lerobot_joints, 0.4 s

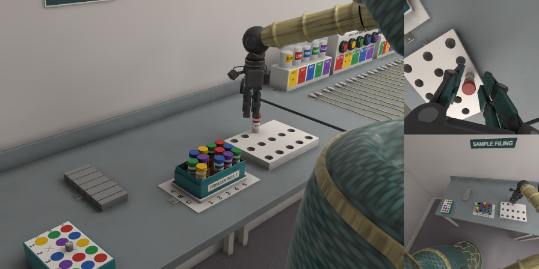R joints 127 36 38 84 -55 -69 -31, 851 -323 110, -1 1 -100, 85 -53 -1, 38. Torso joints 558. Base. Camera -213 491 669, 77 -46 -44, -50 -87 3
{"j1.pos": 127.2, "j2.pos": 35.9, "j3.pos": 37.7, "j4.pos": 84.0, "j5.pos": -54.9, "j6.pos": -69.0, "j7.pos": -30.7, "grip.pos": 34, "t1.pos": 557.8, "forward.pos": 0.0, "left.pos": 0.0, "turn_left.pos": 0.0}

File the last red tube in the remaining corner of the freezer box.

{"j1.pos": 126.7, "j2.pos": 35.8, "j3.pos": 37.4, "j4.pos": 84.1, "j5.pos": -55.1, "j6.pos": -68.2, "j7.pos": -30.7, "grip.pos": 34, "t1.pos": 557.9, "forward.pos": 0.1, "left.pos": 0.0, "turn_left.pos": 0.0}
